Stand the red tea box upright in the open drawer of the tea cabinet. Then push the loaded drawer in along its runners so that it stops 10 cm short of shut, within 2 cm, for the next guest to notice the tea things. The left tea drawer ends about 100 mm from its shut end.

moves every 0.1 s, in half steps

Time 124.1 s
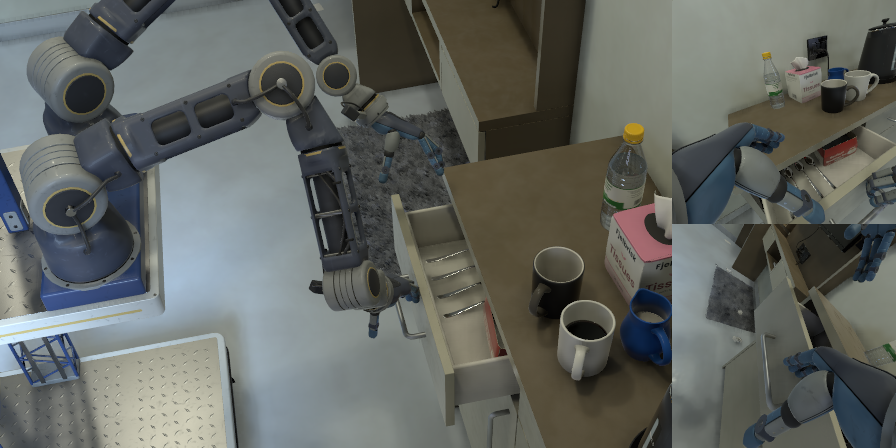C545 R495817505500600500558500582081t513490603i518589604m503590605r489590602e459711532 L507777551507580440401500489081t513510603i518411604m503410605r489410603e431686614

R541498507
R530498504
R516498501
hold
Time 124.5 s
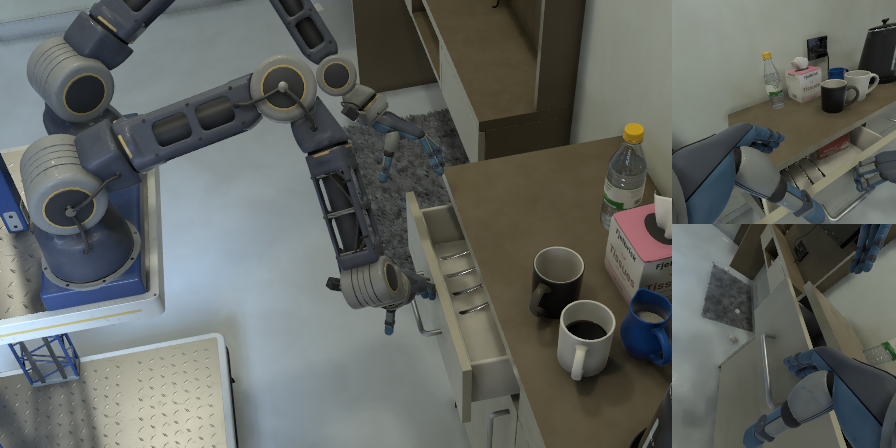C545 R501817506500600500558500582081t513490603i518589604m503590605r489591602e460712531 L507777551507580440401500489081t513510603i518411604m503410605r489410603e431686614

R500498500
hold
R496496499
R470492493
R443486486r499501499
R428472480r501499500
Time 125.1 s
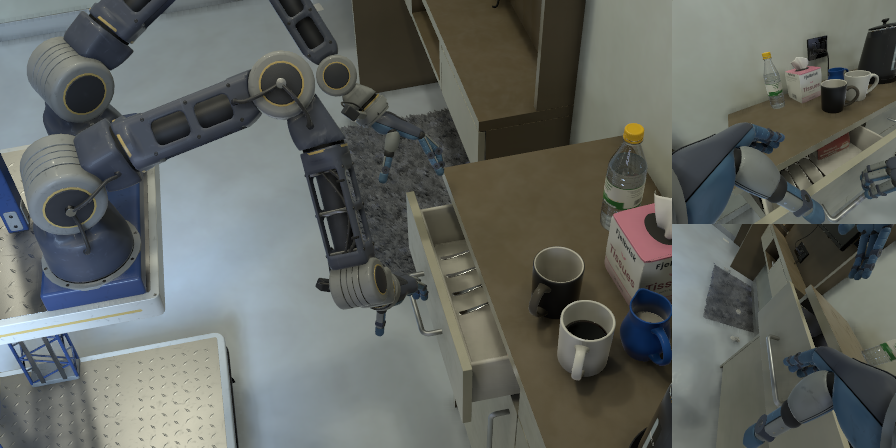C545 R495816505500600500558500581081t513490603i518589604m503590605r487592601e459709531 L507777551507580440401500489081t513510603i518411604m503410605r489410603e431686614

R425458474r502498501e492466500
R436456474
R454460478
R474474486
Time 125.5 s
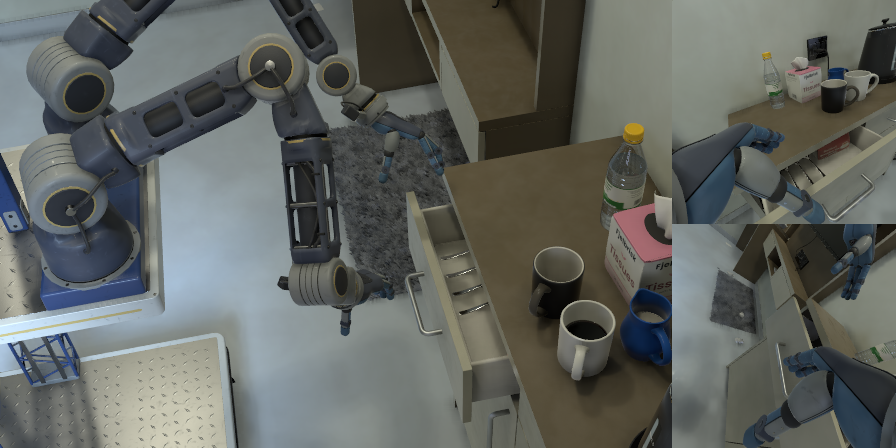C545 R482807499500600500558500581081t513490603i518589604m503590605r489590602e457701530 L507777551507580440401500489081t513510603i518411604m503410605r489410603e431686614

hold
hold
hold
hold
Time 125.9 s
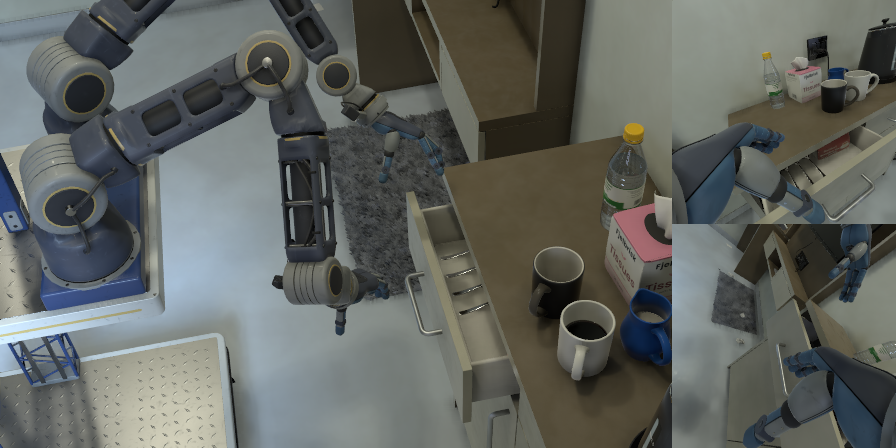C545 R481806499500600500558500581081t513490603i518589604m503590605r489590602e457700530 L507777551507580440401500489081t513510603i518411604m503410605r489410603e431686614

hold
hold
hold
hold
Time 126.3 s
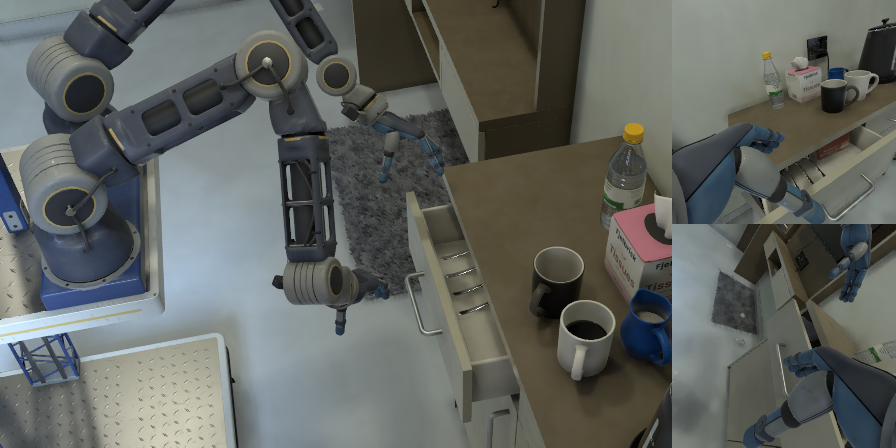C545 R481806499500600500558500581081t513490603i518589604m503590605r489590602e457700530 L507777551507580440401500489081t513510603i518411604m503410605r489410603e431686614

done
